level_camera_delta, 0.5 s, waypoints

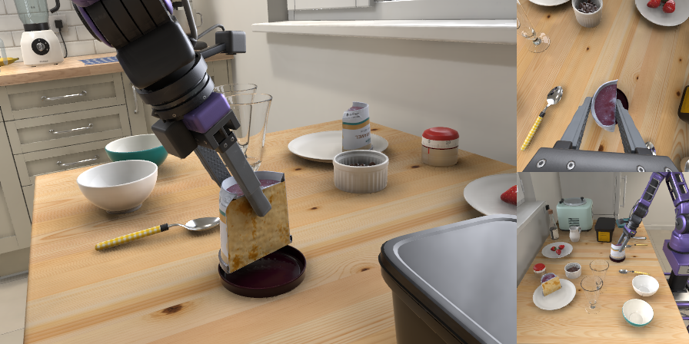R -29 204 480, 34 90 28, 63 0 -77, 42. Camera 293, -2 34 94, 100 7 0

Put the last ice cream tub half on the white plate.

R500471500501500499494
